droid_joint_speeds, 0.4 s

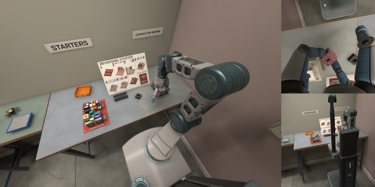R joints 73 -70 -9 125 1 63 -38, 373 -177 148, 0 -1 -100, 82 57 -1, 25, tips 0 -21 156, 98 0 155, 0 23 157, -97 0 156. Torso joints 589. Base. Camera 9 132 696, 58 -25 -78, -40 -92 0

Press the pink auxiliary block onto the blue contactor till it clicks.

[-0.53, -0.29, -0.14, 0.13, -0.02, 0.00, 1.17, 0.94, 0.000, 0.000, 0.000, 0.000, 0.000, 0.000, 0.000, 0.000, 0.000, 0.000, 0.000, 0.000, 0.000, 0.000, 0.000, 0.000]
